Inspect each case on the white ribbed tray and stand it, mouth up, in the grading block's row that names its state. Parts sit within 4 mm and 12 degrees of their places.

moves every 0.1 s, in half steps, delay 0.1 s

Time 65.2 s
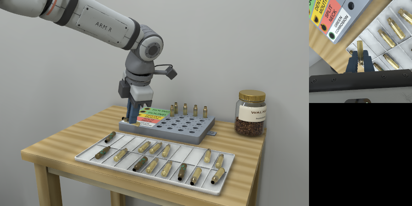C517 R481575442479593530534535413012e424493364

R552494539495522530500
R553496537495522530500
R552496539495524530500
R552498539495524532500
R550498541495522532500
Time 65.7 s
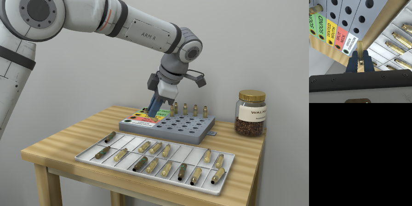C517 R494574452461587532505536407012e444502377

R550500541495522532500
R550500541495524532500
R549502543495524530500
R549504545493524529500
R547506544493522531500
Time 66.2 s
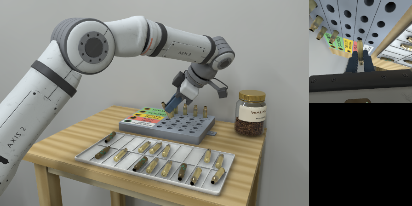C517 R508574463446576537476528407012e462518387

R545508546495522532500
R541510545495524532500
R533508541495524530500
R525510535495524530500
R517510531495524530500
